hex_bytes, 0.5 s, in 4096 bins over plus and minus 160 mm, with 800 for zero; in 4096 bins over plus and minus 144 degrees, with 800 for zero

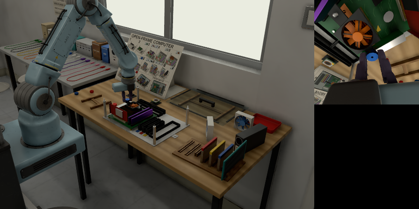R -132 660 1326, 1 100 0, -93 1 -36, 21. Base. Camera 742, 0 46 89, 100 0 0

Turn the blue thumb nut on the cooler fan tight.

77A82D7FD7F98044E47E8800800800
